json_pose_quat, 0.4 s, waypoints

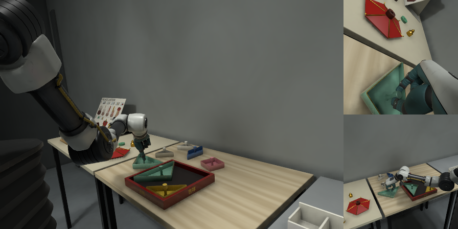R 629 -299 45, 13 -16 -98, 96 28 8, 4, tips 16 32 124, 16 58 126, 7 45 62, -10 43 56, -22 42 51. Base. Camera -392 -458 408, 99 1 -17, -1 -100 -9
{"arm": {"position": [0.629, -0.299, 0.045], "rotation": [0.100, 0.601, 0.793, -0.025], "gripper": 0.004, "thumb": [0.016, 0.032, 0.124], "index": [0.016, 0.058, 0.126], "middle": [0.007, 0.045, 0.062], "ring": [-0.010, 0.043, 0.056], "little": [-0.022, 0.042, 0.051]}, "base": [0.000, 0.000, 0.000]}

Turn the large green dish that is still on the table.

{"arm": {"position": [0.628, -0.299, 0.044], "gripper": 0.006, "thumb": [0.016, 0.030, 0.124], "index": [0.016, 0.060, 0.126], "middle": [0.006, 0.045, 0.062], "ring": [-0.011, 0.043, 0.056]}}
